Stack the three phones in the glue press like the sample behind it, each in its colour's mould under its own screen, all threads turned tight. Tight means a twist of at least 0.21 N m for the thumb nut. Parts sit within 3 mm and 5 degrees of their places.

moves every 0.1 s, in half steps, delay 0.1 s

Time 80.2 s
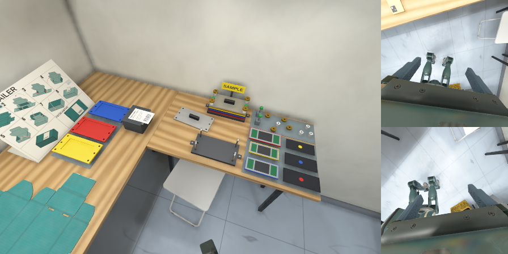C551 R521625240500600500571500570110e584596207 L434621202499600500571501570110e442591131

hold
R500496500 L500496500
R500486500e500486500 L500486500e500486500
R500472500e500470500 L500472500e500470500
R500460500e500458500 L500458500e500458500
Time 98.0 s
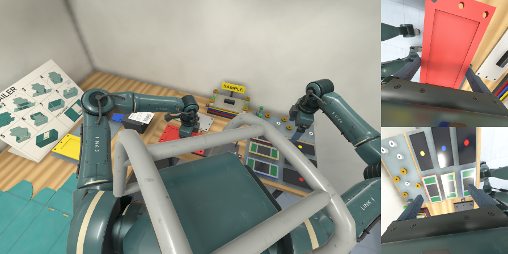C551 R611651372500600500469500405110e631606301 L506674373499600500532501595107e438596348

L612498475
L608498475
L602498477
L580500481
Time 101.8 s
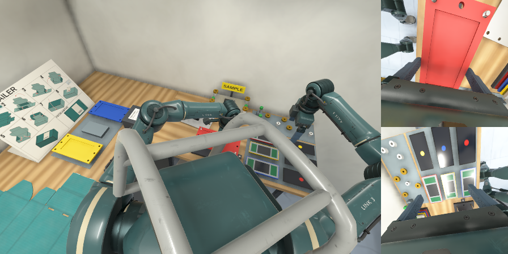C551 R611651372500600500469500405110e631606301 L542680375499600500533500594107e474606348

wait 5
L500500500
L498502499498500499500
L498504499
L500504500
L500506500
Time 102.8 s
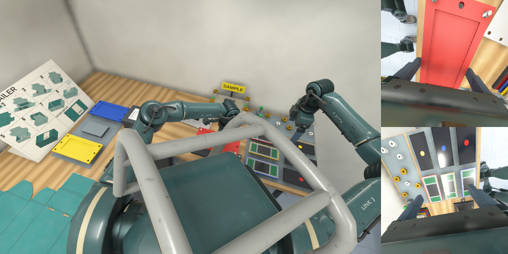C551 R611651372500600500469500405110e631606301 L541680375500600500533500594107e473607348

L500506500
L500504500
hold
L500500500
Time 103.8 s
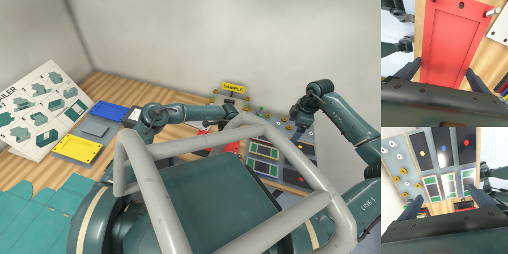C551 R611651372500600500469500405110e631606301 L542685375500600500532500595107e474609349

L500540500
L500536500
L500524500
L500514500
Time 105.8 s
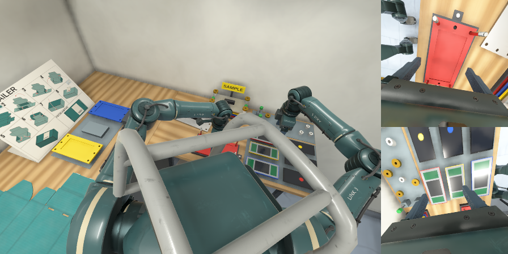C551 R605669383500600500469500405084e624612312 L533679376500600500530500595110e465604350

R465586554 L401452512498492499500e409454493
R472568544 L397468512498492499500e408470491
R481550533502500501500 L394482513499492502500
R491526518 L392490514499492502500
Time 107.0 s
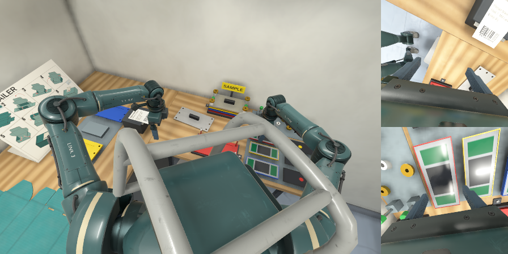C551 R597689397500600500468500405084e612622325 L470666385500600500513500599110e411595338

L392494514499490502500
L392494514500492500500
L392494514500492500500
L393494514501492503500e466506466
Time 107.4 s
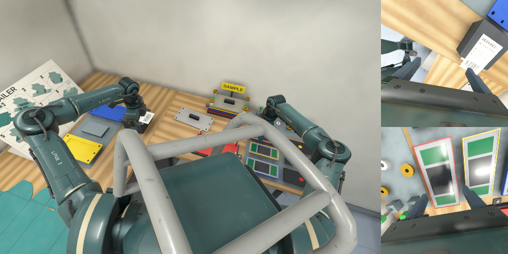C551 R597689397500600500468500405084e612622325 L447665388500600500507500600110e399598329

L400494514501492503500
L420494510500494500500
L443498506500496500500
L470498505
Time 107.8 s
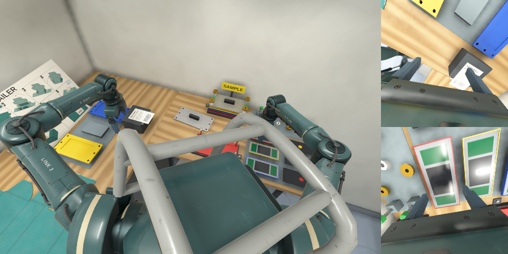C551 R597689397500600500468500405084e612622325 L423664391500600500501500600110e392600323

hold
L500500500
hold
hold
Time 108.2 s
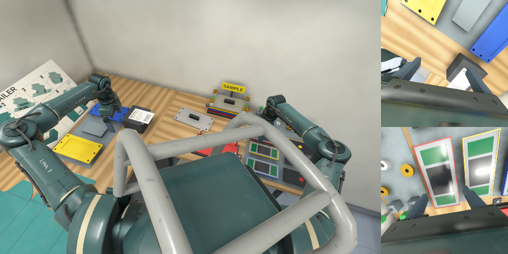C551 R597690397500600500468500405084e612622325 L420663392500600500500500600110e391601322

hold
R509502500499502502500
R516502499498504504500
R513502500
hold
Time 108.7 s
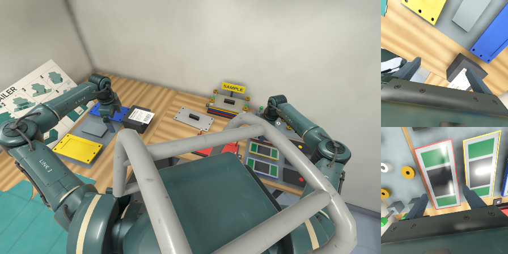C551 R598690397499600500466499406084e612622325 L420663392499600500500500600110e391601322

hold
hold
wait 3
R500510500502500501500
R500518500
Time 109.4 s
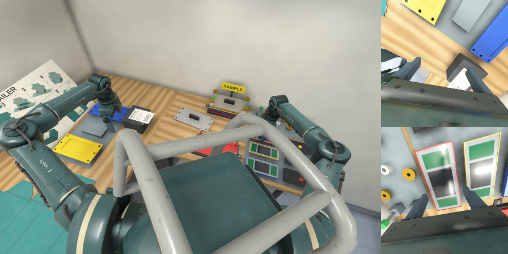C551 R599690397499600499466499406084e612622325 L420663392499600500500500600110e391601322

R500520500
R497516501
R498510499
hold
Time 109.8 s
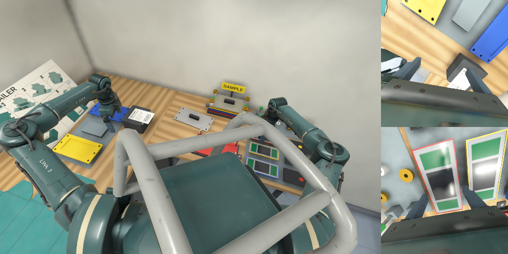C551 R599693397498600500466500406084e612624325 L420663392499600500500500600110e391601322

hold
hold
R500500500499500502487
hold
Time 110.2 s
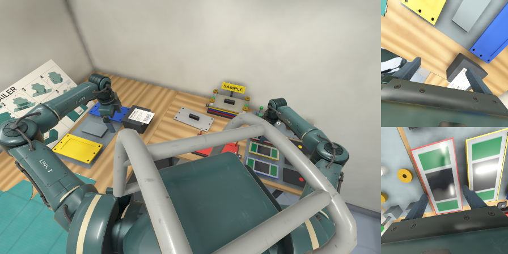C551 R599694397498600500466500406084e612624325 L420663392499600500500500600110e391601322

R500500500500500500500
hold
hold
R500500500500500500495
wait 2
R488482496
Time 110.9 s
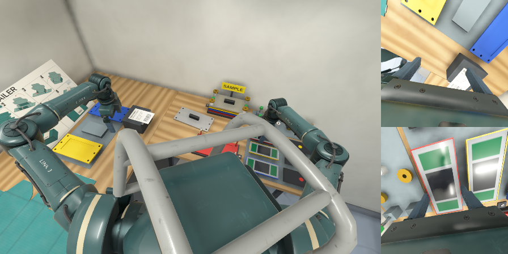C551 R599694397498600500466499406076e612624325 L420663392499600500500500600110e391601322

R472464492
R450448488
R429444481
R418442475e497462501
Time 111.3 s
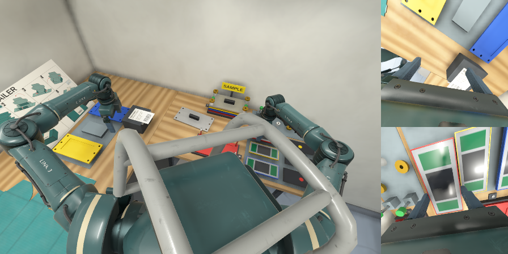C551 R591686395498600500466499406076e613621324 L420663392499600500500500600110e391601322

R415444476500498500500
R414450475
R407458474
R404472473500500500500
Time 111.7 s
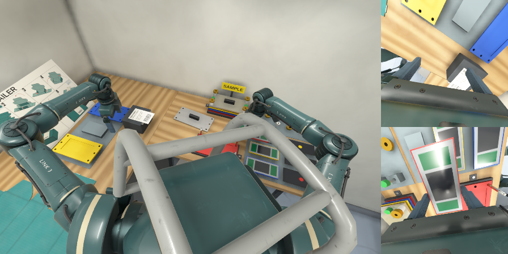C551 R576676390498600500467499406076e611614325 L420663392499600500500500600110e391601322

R400486471
R400494471502498501500
R399498473
R404500473
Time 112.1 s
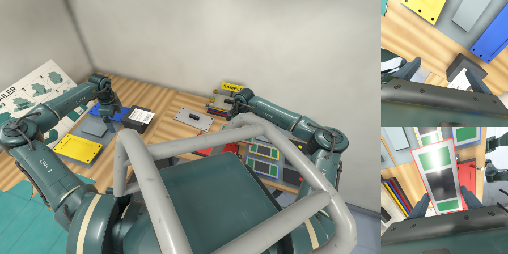C551 R552672383498600500467500405076e605612329 L420663392499600500500500600110e391601322

R410502474
R430502479
R449504485
R474504493
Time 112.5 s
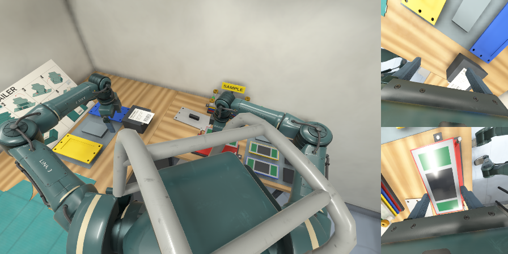C551 R535673379498600500468499405076e596612334 L420663392499600500500500600110e391601322

R490502497
hold
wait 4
R500512500
R498526499500502500500
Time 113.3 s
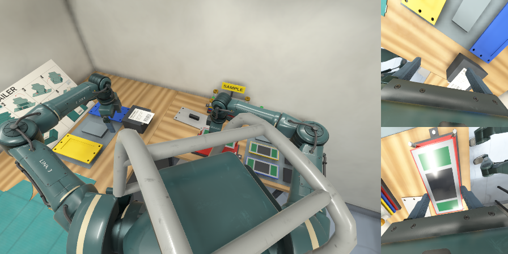C551 R533673378498600500468499405076e594612335 L420663392499600500500500600110e391601322

R498538499e496512503
R498542499
R498546499
R498548499
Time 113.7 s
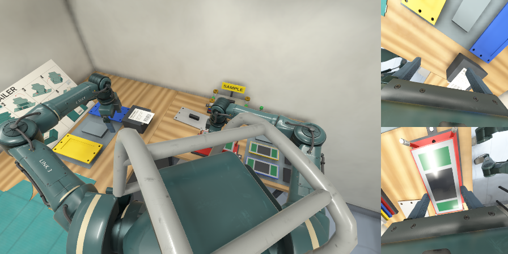C551 R533680378498600500467499406076e593615335 L420663392499600500500500600110e391600322

R499542502
R500534500
R500518500
R500506500
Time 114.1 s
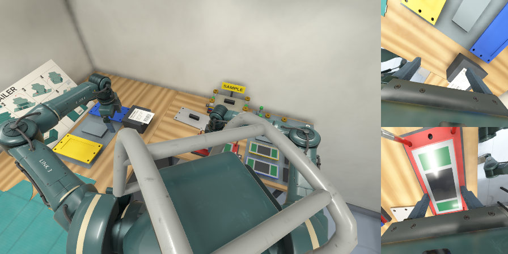C551 R533690378498600500467499406076e593619336 L420663392499600500500500600110e391600322

hold
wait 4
R500502500499502502500
R502504501
R502506501
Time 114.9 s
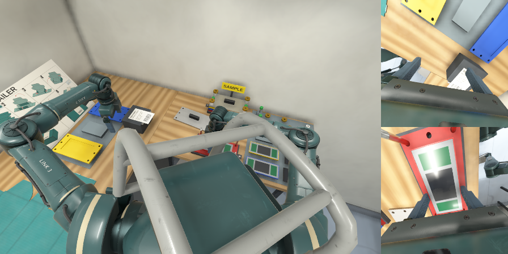C551 R533691378497600500466499406076e593620336 L420663392499600500500500600110e391600322

R500506500498500499500
R500508500
R500508500
hold
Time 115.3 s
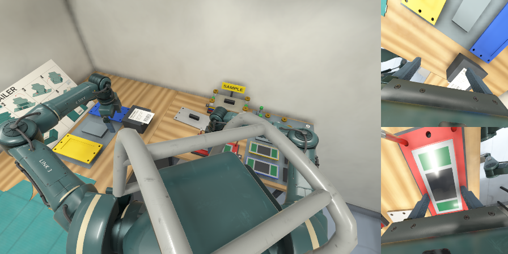C551 R533692378497600499466498406076e592621336 L420663392499600500500500600110e391600322

hold
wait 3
R500502500500500500510
R500502500500500500508
hold
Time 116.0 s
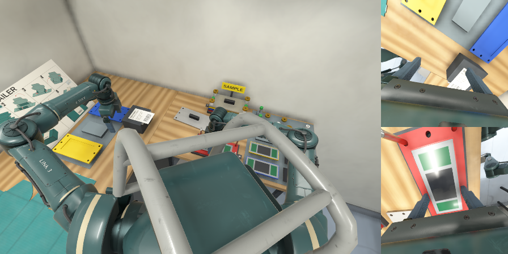C551 R533693378497600499466498406081e592621336 L420663392499600500500500600110e391600322

hold
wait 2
R500480500500500500496
R500456500
R500432500
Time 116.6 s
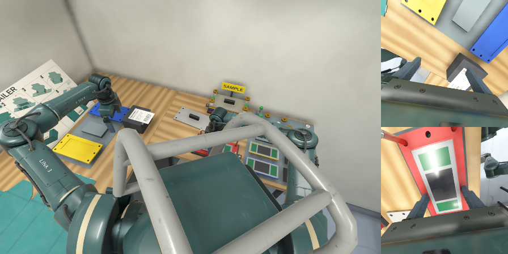C551 R533693378498600499466498406080e592621336 L420663392499600500500500600110e391601322

R501420498501500498500
R502412501502500496500
R500416500502500496500
R500430500
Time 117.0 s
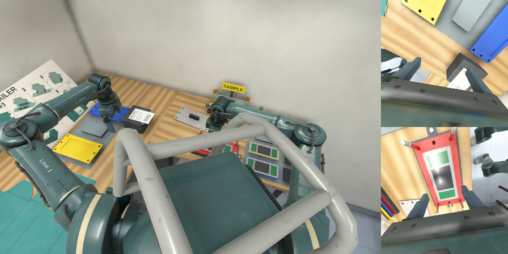C551 R533678378498600500466499406080e593613335 L420663392499600500500500600110e391600322

R500450500
R502474501
R500492500
hold
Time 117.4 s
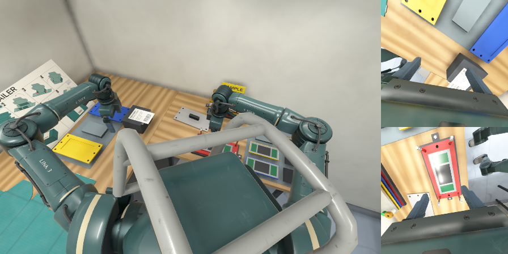C551 R533664378499600500466500406080e593607334 L420663392499600500500500600110e391600322

hold
hold
hold
R500502500
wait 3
B499502498
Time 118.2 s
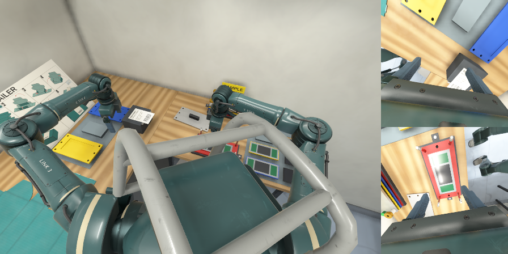C551 R533665378499600500466500406080e593608335 L420663392499600500500500600110e391600322

B499507490
R498500499 B499514479
B500521469
B500527461
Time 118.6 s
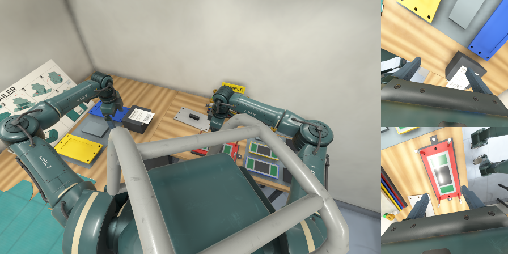C551 R534665377499600500462500407080e593608332 L421663395499600500504500600110e390600325

B500531454
B499534450
B499534449
B500533451
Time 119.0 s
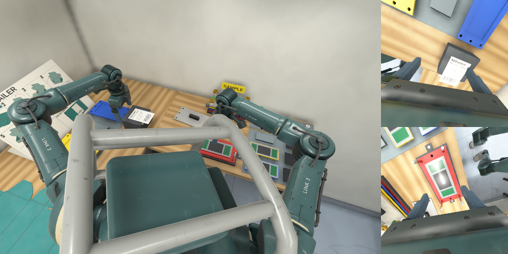C551 R536665374499600500452500412080e589608322 L427663405499600500516500599110e388600341

L500500500500498500500 B500530455
B500526462
L500500500500500500500 B499519471
B499512481
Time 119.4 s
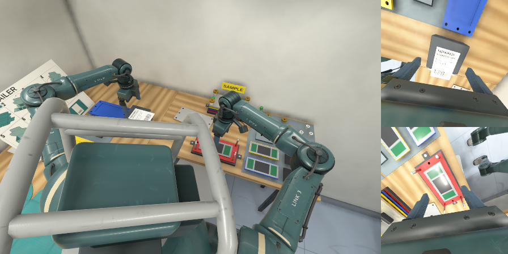C551 R539665371499600500441500420080e584608312 L434664416499600500528500596110e387600358

hold
hold
hold
R524508492500498500500 L483510507 B500501499
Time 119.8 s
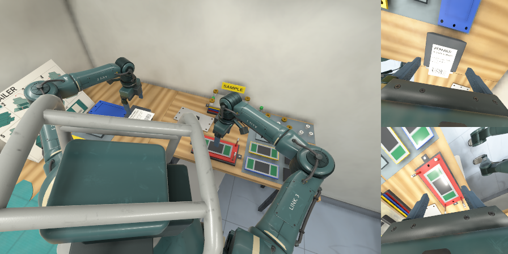C551 R540665369499600500438500422080e583608309 L436663418499600500531500595110e388600362

R551516484500494500500 L463522515
R579524473500492500500 L442536521
R594528467500490500500 L433542526
R603530466498488499500 L423546530
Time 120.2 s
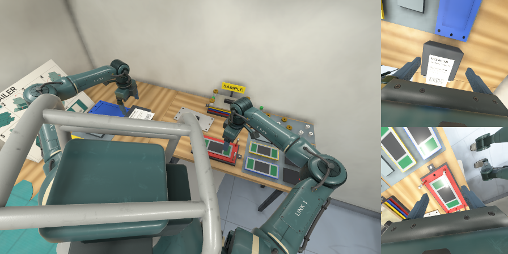C551 R551668365499600501441500419080e589609304 L428669422500600500532500595110e385603361

R603532466497488501500 L421548531
R604532464497488501500 L421550531
R605532462498488499500 L421550531
R604532464500488500500 L426546529
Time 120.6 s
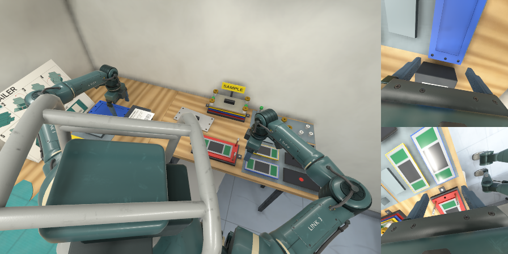C551 R573675358499600500449499414080e599613290 L412679429500600500532500595110e383608360

R603532466500488500500 L430542527
R604532464498488499500 L446534522
R604532464498488499500e517508459 L460524515
R604532464497488501500 L479512510
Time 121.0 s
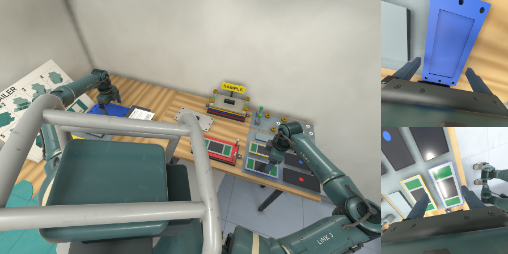C551 R592681351499600500456499410080e605617279 L399687433500600500532500595110e384613362

R602532465499488502500
R599532466500488500500
R595528468500490500500
R577522473498492499500
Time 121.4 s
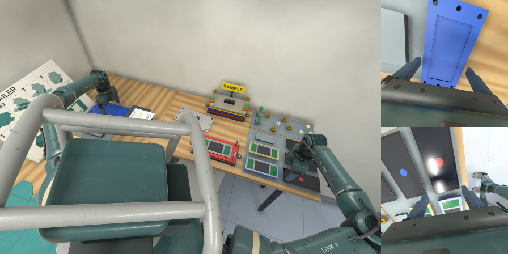C551 R616689342498600499464499407080e608620271 L397688435500600500532500595110e385614363

R555516481498494499500
R528510490
R511502497500498500500
hold
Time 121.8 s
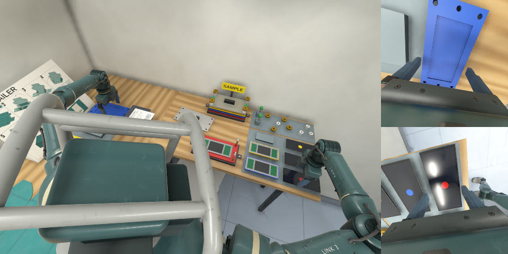C551 R626692339498600499468498405080e608621270 L397688435500600500532500595110e385614363

hold
R497500501
hold
hold
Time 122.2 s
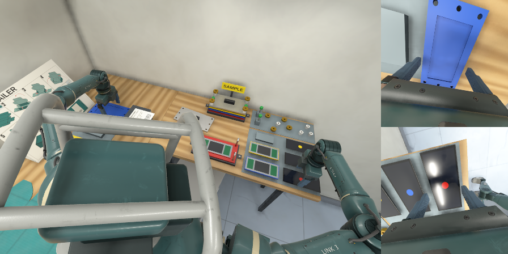C551 R626691339498600499468498405080e608621270 L397688435500600500532500595110e385614363

hold
hold
hold
R502500501
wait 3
R496508498502502501500
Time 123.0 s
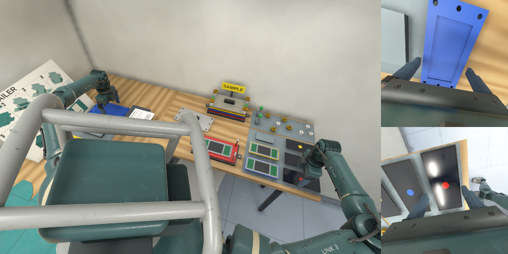C551 R626691339498600499468498405080e608621270 L397688435500600500532500595110e385614363

R494514495502504501500
R494518495
R496516498500502500500
hold
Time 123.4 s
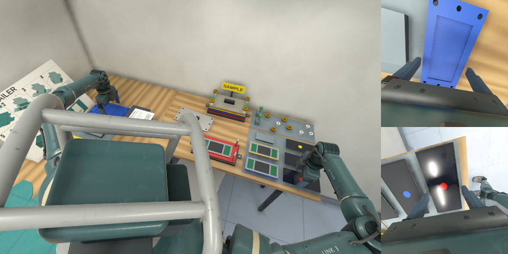C551 R625694338498600500466499406080e608622269 L397688435500600500532500595110e385614363

R500502500
hold
hold
R500500500500500500488
hold
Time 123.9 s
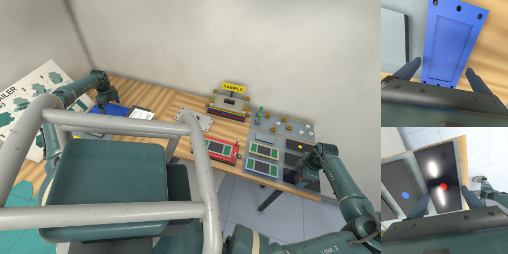C551 R625695338498600500466499406079e608623269 L397688435500600500532500595110e385614363

hold
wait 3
R486482506
R468464513
R441456528501500498500
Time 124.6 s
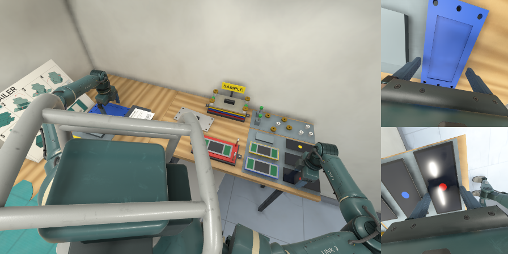C551 R624694338498600499466499406071e608622269 L397688435500600500532500595110e385614363

R416462535e495480522
R404464542e492480532
R402466541e487480538
R402466541
